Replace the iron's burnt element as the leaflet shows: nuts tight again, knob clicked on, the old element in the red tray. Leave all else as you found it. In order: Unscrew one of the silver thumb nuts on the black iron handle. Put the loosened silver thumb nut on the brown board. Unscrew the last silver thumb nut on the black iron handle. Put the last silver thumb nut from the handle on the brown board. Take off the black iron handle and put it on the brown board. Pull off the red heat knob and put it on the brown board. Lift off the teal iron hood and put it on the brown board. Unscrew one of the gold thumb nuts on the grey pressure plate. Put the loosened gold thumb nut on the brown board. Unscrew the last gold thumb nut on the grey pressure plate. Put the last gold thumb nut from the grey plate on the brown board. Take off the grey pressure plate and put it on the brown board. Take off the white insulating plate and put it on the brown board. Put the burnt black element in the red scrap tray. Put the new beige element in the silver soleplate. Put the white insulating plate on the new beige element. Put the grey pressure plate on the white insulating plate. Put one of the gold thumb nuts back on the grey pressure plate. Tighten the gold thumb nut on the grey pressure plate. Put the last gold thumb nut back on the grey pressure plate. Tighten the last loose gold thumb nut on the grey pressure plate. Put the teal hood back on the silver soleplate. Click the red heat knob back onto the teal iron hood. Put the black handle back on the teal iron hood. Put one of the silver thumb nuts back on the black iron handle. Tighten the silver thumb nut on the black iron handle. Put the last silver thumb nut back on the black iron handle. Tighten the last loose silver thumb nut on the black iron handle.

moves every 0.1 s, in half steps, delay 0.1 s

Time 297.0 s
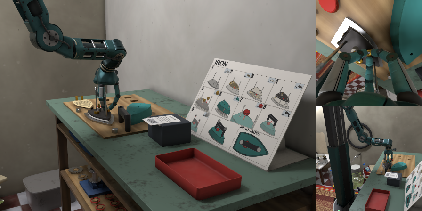C515 R450592593500600500566500425011t500486653i512507654m488507653e409521543

R496504498500622500500i500500499
R497504501501618498500
R499506502501608498500
R501506503503598499500
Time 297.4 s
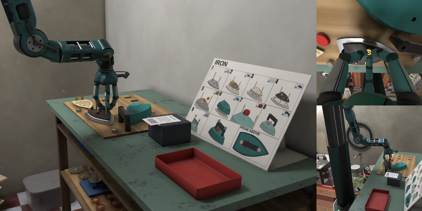C515 R450592593500600499492499400011t500486653i512507653m488507653e398525536

R501516503503570499500
R499524502501538498500
R497524501500488500500
R498524499499442502500
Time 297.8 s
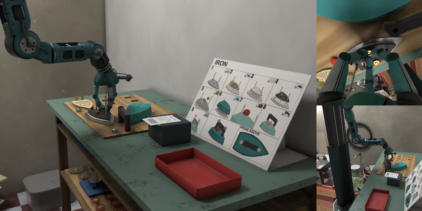C515 R450593593500600500444500417011t500487653i512507653m488507652e393526534

R500522500497412501500t500499500
R498522499497396501500
R498522499499384502500
R498522499499376502500t500499500
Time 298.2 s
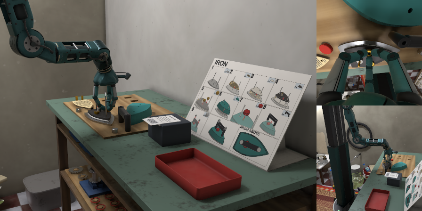C515 R450593593501600500493500400011t500486652i512507653m488507652e398525536

R498520499501378503500
R500510500501410503500i499499500
R500502500500450504500
R500500500
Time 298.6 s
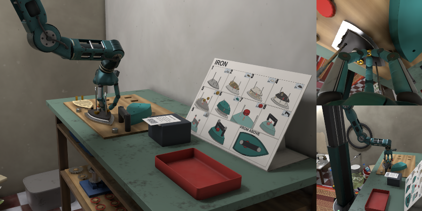C515 R450593593501600500565499424011t500486652i512507653m489507652e409521543

R498502499501492503500m499501501
Rt500501500
Rm500500499
R499504502500500500500
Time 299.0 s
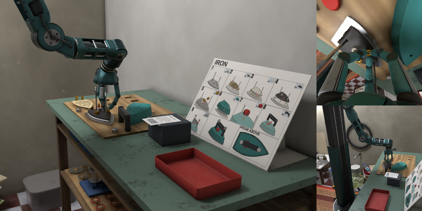C515 R450592593500600500572500430011t500486652i511507652m488507653e410520544

hold
hold
hold
R500510500500546500500t500494500i505503500m495503500
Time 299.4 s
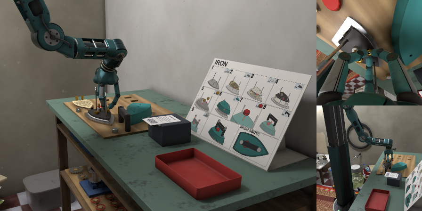C515 R450592593500600500572500430011t500487652i512507653m488507652e410520544

R500514500500594500500t500491500i508504500m493504500
R498512499500616500500
R498508499501616498500
R498512499501612498500
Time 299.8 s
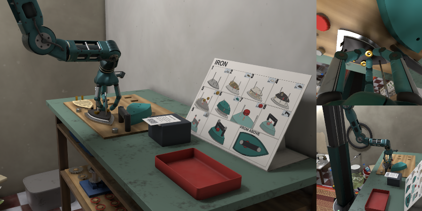C515 R450593593499600499517499402026t500478652i518511653m482510652e400524537

R499518502501606498500
R501516503501574498500
R501512503502534496500
R502508501
